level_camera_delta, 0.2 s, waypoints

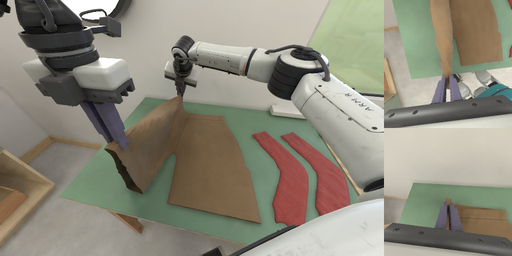R -55 333 607, -12 84 53, 95 25 -18, 7. L -160 228 199, 0 100 -1, 98 -1 -18, 10. Base. Head -20 43. Camera 476, 0 68 73, 100 0 0

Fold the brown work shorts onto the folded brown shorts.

R505491499501500502501 L508487499500500500496 B500500500
